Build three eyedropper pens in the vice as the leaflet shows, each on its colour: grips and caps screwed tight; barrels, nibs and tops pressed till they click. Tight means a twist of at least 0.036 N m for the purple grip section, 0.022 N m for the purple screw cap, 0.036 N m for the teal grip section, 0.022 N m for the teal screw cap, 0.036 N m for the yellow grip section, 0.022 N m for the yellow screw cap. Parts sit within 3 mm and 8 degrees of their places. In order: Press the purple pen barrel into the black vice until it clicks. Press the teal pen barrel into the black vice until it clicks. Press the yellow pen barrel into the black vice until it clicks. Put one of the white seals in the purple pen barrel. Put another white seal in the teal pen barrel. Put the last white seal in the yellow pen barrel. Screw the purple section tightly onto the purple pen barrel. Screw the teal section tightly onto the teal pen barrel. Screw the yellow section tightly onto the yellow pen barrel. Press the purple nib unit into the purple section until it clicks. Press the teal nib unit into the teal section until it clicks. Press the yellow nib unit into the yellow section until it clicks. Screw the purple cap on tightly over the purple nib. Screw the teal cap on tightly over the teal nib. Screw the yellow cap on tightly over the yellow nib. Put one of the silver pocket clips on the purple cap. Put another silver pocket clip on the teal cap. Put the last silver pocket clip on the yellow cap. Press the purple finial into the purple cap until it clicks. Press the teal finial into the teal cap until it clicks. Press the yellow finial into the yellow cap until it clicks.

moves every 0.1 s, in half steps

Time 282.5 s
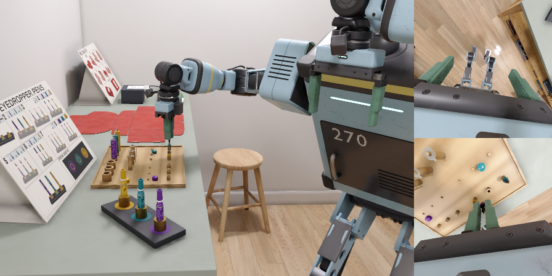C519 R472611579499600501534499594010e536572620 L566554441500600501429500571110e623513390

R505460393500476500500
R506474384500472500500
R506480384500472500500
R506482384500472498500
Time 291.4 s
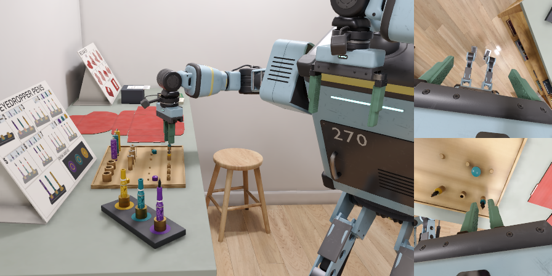C519 R471623597500600501447499585020e544572622 L566554441500600501429500571110e623513390

R500524500
R500514500
R500506500
hold
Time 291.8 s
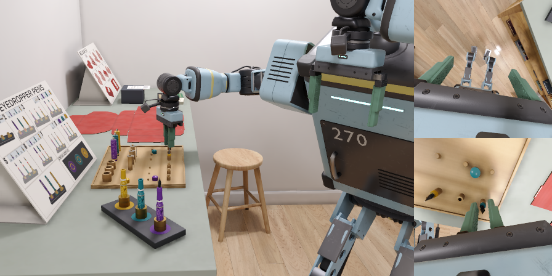C519 R471626597500600501447499585020e544572622 L566554441500600501429500571110e623513390

hold
R500500500500500500480
hold
hold
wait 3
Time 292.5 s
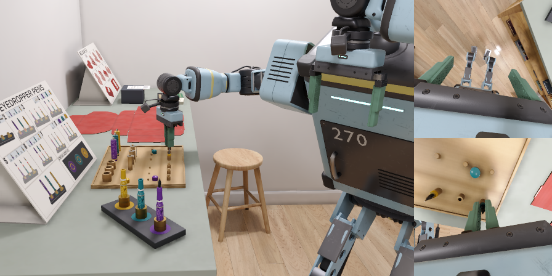C519 R471626597500600501447499585010e544572622 L566554441500600501429500571110e623513390

R500494500
R500488500
R500472500
R499458494e492486501
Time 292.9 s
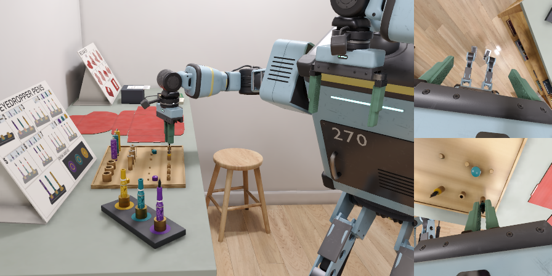C519 R471621597499600501447499585010e544572622 L566554441500600501429500571110e623513390

R498448466
R498444434
R495452408500498498500
R495464394500498498500
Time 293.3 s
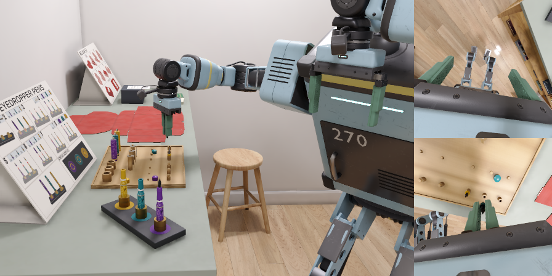C519 R470610581500600501446499584010e537569621 L566554441500600501429500571110e623513390

R494474388
R496478386
R496478386498498500500
R494478388
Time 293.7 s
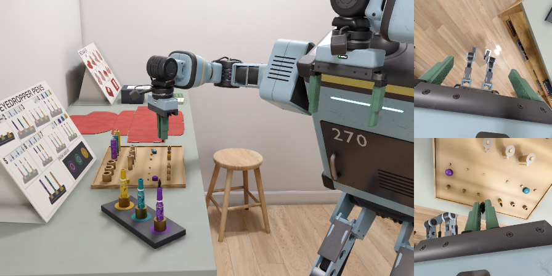C519 R469605556499600501445499584010e521564614 L566554441500600501429500571110e623513390

R494480388
R494480386500498500500
R494478386
R494478386
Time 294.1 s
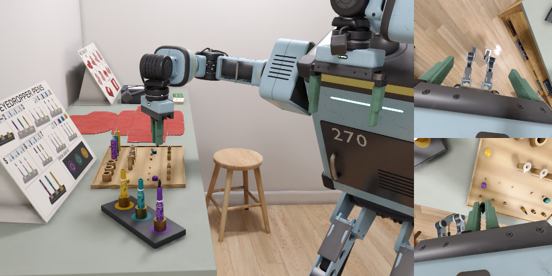C519 R467601530499600501445499583010e505555600 L566554441500600501429500571110e623513390

R494478388
R494480388498498500500e443460414
R494478386e450464407
R494480386e456468401
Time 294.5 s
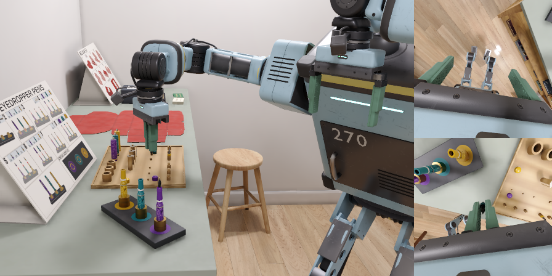C519 R466596505499600500444499583010e492545581 L566554441500600501429500571110e623513390

R492480386
R494484386
R495494392500498500500
R494508404
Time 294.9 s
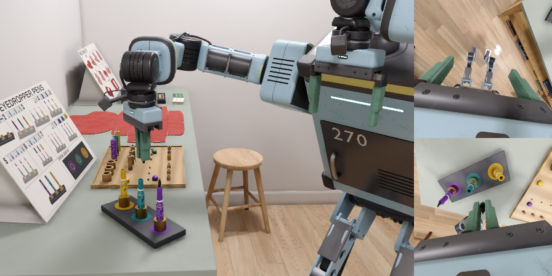C519 R465594480500600501443500582010e485539557 L566554441500600501429500571110e623513390

R496524438
R497532472498500502500
R497524494
hold
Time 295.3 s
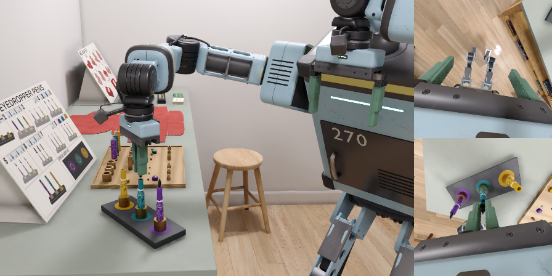C519 R464599474499600500443500582010e484539549 L566554441500600501429500571110e623513390

R500500500
hold
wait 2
R500502502
R500502502500500502500
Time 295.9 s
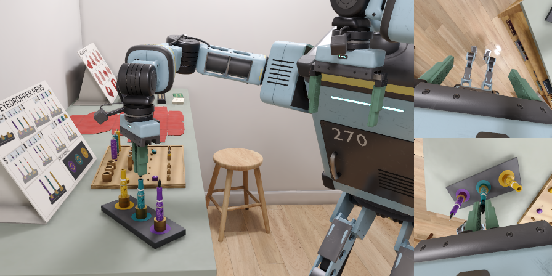C519 R464599474499600500443500582010e484540549 L566554441500600501429500571110e623513390

R500504502
hold
R500508500
R500512500
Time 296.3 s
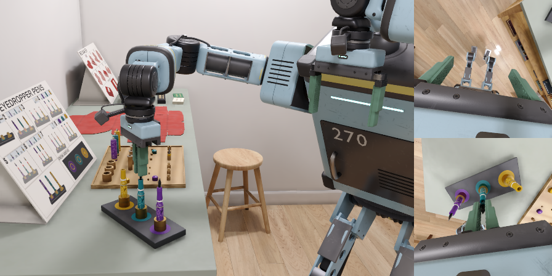C519 R464600474498600500443499582010e484540549 L566554441500600501429500571110e623513390

hold
hold
hold
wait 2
R500510500e498512502
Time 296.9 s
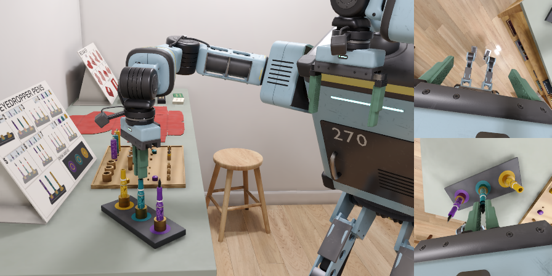C519 R464601474498600500443499582010e484540549 L566554441500600501429500571110e623513390

R500518500
R500522500
R500524500
R500524502
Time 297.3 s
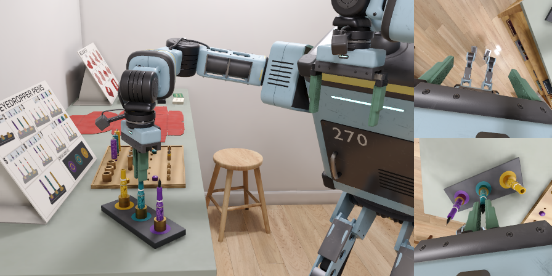C519 R464603474498600499443499582010e484542549 L566554441500600501429500571110e623513390

hold
R499514504
R499506504
R498500502502500498500
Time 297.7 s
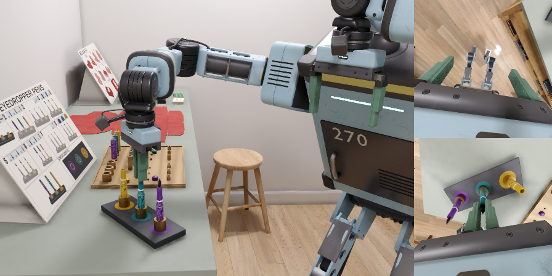C519 R464603474498600500443499582010e484542549 L566554441500600501429500571110e623513390

R498496500
R500496500
hold
hold
R500496500500500500510
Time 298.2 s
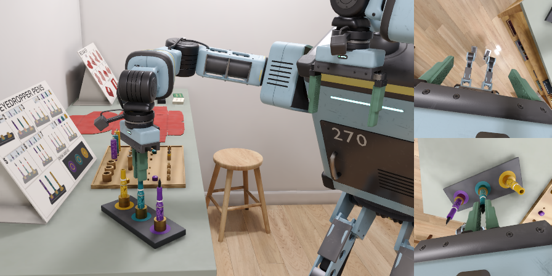C519 R464603474499600500443499582010e484541549 L566554441500600501429500571110e623513390

hold
hold
hold
hold
hold
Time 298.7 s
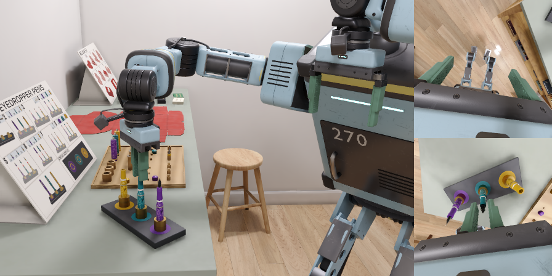C519 R464602474499600500443499582020e484541549 L566554441500600501429500571110e623513390

R500480500
R500458502
R501444510
R503446526
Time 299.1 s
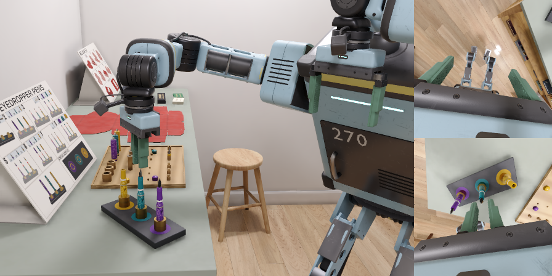C519 R464593476499600500443499582020e485538550 L566554441500600501429500571110e623513390

R505464560500502498500
R508490594e511518587
R510510612500504500500
R510520614502506500500
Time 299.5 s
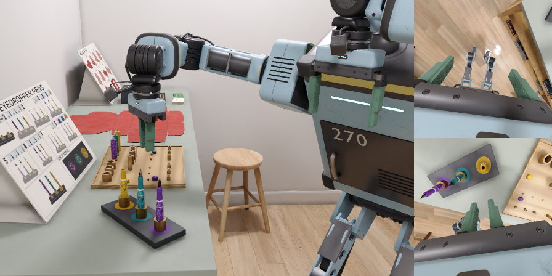C519 R466592496499600500445499584020e487540568 L566554441500600501429500571110e623513390

R510522612502506500500
R510526610500506498500
R509526610500506498500
R510526612502506500500
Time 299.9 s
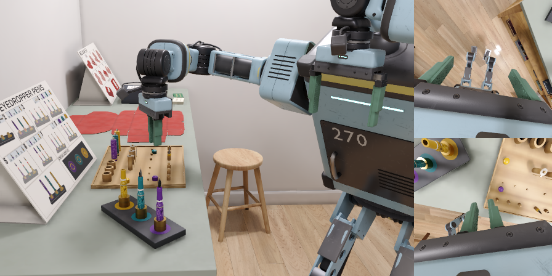C519 R468597521499600500449500586020e497548590 L566554441500600501429500571110e623513390

R510526612502506500500
R509524610500506500500
R510524612500506500500
R509526610502506500500e576540563
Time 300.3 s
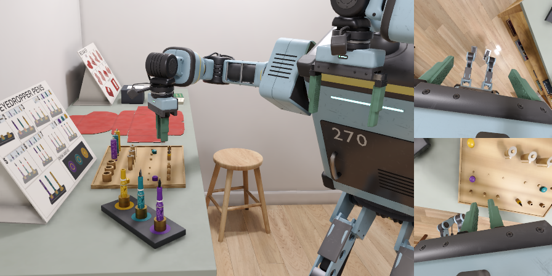C519 R470602546499600500453500588020e512560607 L566554441500600501429500571110e623513390

R509528610502506500500
R507530608502506498500
R506538600500504500500
R507548588500502500500
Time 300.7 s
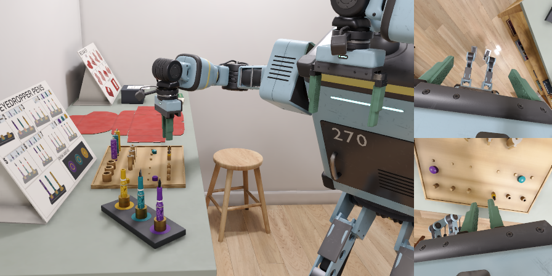C519 R472610569500600500457500590020e529568617 L566554441500600501429500571110e623513390

R505548558500502500500
R501540526
R501524506
R500508500
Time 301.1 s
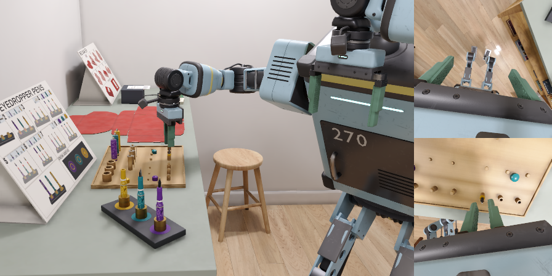C519 R473617575500600500457499590020e535570620 L566554441500600501429500571110e623513390

hold
hold
R500514498e498494500
R498528496502500500500e498490502
R498532498e498496500
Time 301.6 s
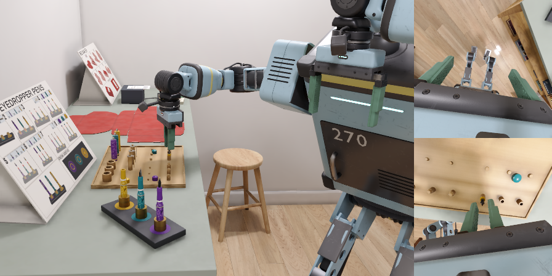C519 R473620575500600501457499590020e535569620 L566554441500600501429500571110e623513390

R498530500
R500524500
R500514500
hold
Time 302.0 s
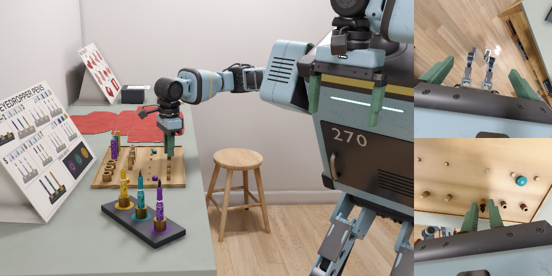C519 R472625575500600502457499590020e535570620 L566554441500600501429500571110e623513390

hold
R500500500500500500480
hold
hold
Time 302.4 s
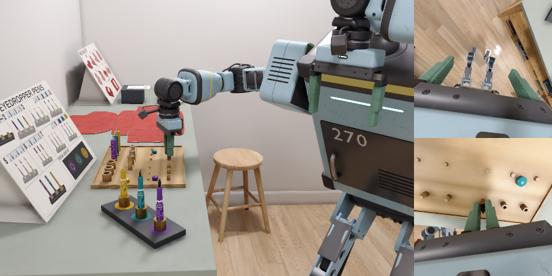C519 R472626575500600502457499590010e535570620 L566554441500600501429500571110e623513390

hold
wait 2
R500496500
R500488500
R500470498
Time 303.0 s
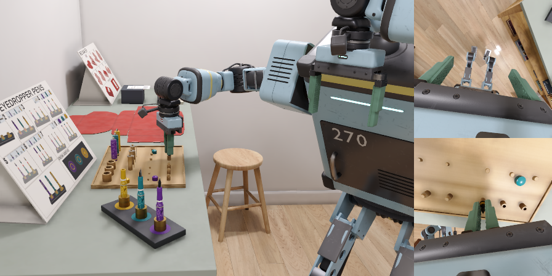C519 R472624575500600501457499590010e535570620 L566554441500600501429500571110e623513390

R499454492
R492442465
R483438432
R476446404
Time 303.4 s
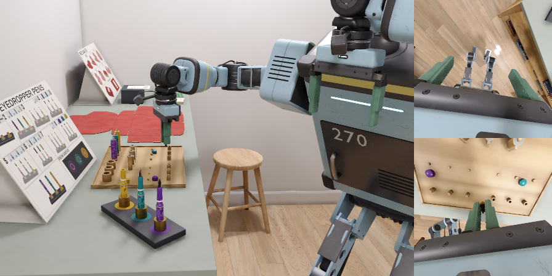C519 R470611564500600501457499590010e528567617 L566554441500600501429500571110e623513390

R475460392
R474466386500498500500
R472468387
R472470387
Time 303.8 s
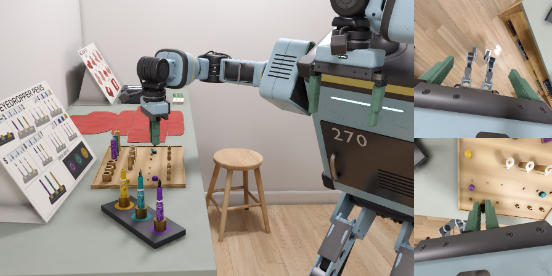C519 R464603539500600502456498590010e508558604 L566554441500600501429500571110e623513390

R472470387
R472468385
R472470387498498500500e442456408
R472472385
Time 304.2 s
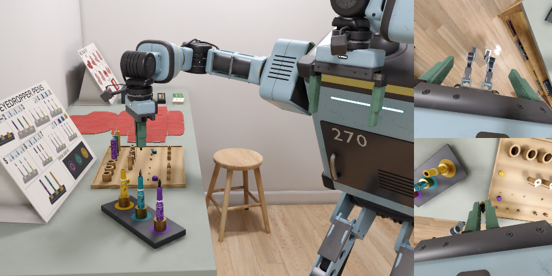C519 R458597513500600501455499590010e494546585 L566554441500600501429500571110e623513390

R472476385
R472482387498500502500
R476498400
R484518433e484502435
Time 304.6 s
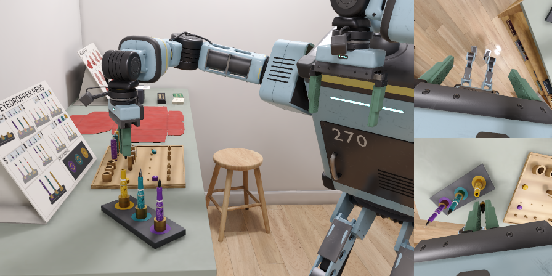C519 R452595490499600501455499589010e486539562 L566554440500600501429500571110e623513390

R490532471
R495524493
R498508500
hold
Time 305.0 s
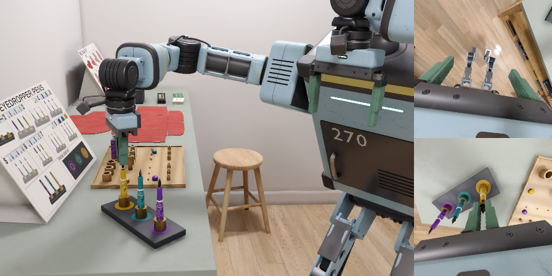C519 R451599488499600500455500589010e485541558 L566554441500600501429500571110e623513390

hold
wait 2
R500502500
R500506500502500502500
R500510502
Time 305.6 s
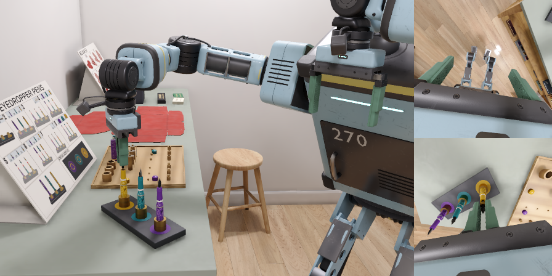C519 R451600488499600501455499589010e485541558 L566554441500600501429500571110e623513390

R500512500
R500508500
hold
hold
